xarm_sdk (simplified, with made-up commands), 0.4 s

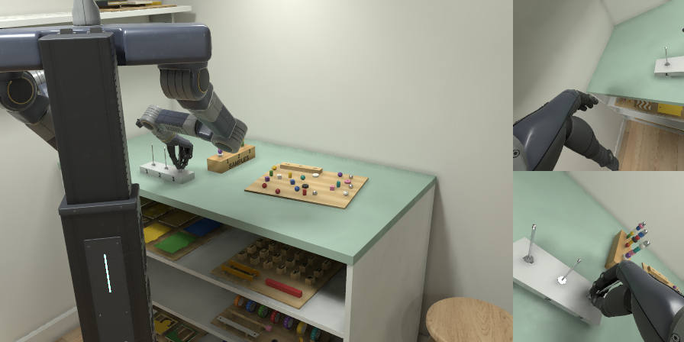R 544 -177 56, 0 0 -100, 70 -72 0, 0, tips 15 43 123, 24 54 125, 6 54 125, -10 40 63, -21 39 56. L 495 182 218, 0 0 -100, -100 0 0, 96, tips 15 12 123, 21 -106 124, 4 -106 125, -13 -107 122, -28 -104 102. Base. Camera -1185 -183 683, 92 -15 -36, -17 -99 -2
right.set_servo_cartesian([543.7, -177.1, 56.5, 179.9, 0.2, 44.1])
right.set_gripper_position(0)
right.move_thumb(15.4, 43.0, 123.3)
right.move_index(24.1, 53.6, 124.9)
right.move_middle(5.6, 54.5, 125.2)
right.move_ring(-9.7, 40.2, 63.0)
right.move_little(-20.8, 39.1, 56.4)
left.set_servo_cartesian([495.3, 182.1, 218.2, 179.9, 0.1, -90.0])
left.set_gripper_position(850)
left.move_thumb(15.0, 12.0, 123.1)
left.move_index(21.1, -105.7, 124.2)
left.move_middle(4.0, -106.2, 125.3)
left.move_ring(-12.5, -106.9, 121.5)
left.move_little(-28.1, -104.4, 102.2)
base.move(0.0, 0.0, 0.0)

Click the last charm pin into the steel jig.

right.set_servo_cartesian([543.2, -176.0, 45.9, 180.1, 0.2, 44.1])
right.move_thumb(16.4, 49.6, 121.1)
right.move_index(22.3, 49.1, 124.1)
right.move_middle(5.5, 50.0, 123.3)
right.move_ring(-9.6, 40.2, 57.9)
right.move_little(-20.5, 39.8, 52.5)
left.set_servo_cartesian([495.2, 182.2, 218.3, 179.9, 0.1, -90.0])
base.move(-0.1, 0.1, 0.0)
